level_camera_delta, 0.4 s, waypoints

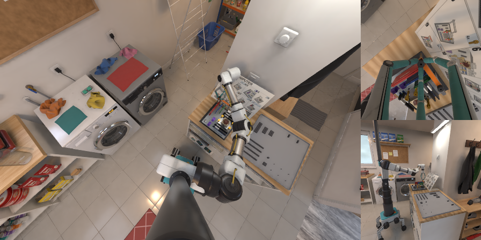R 352 943 585, 0 100 0, 96 1 -28, 16, tips 0 -14 199, 14 7 199, -13 7 199. Base. Camera 1063, 0 93 36, 100 0 0

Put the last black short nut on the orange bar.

R500499499500476500506t500498500i502502500m498501500 B500500500
